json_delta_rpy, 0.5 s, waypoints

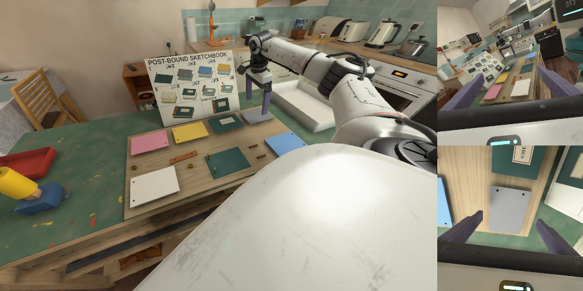R 452 -635 88, -4 -17 -98, 93 -38 3, 128. L 439 196 251, -4 -100 -7, -96 6 -27, 128. Base. Head -45 46. Camera 127 -56 461, 49 -49 -72, -70 -71 0

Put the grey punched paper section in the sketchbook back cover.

{"right": {"position": {"x": -21.8, "y": -29.0, "z": 0.3}, "rotation": {"roll": -3.1, "pitch": 3.0, "yaw": -1.1}}, "left": {"position": {"x": 0.0, "y": 0.0, "z": -0.3}, "rotation": {"roll": 0.0, "pitch": 0.0, "yaw": 0.1}}, "head": {"pan": 0.1, "tilt": 0.0}}
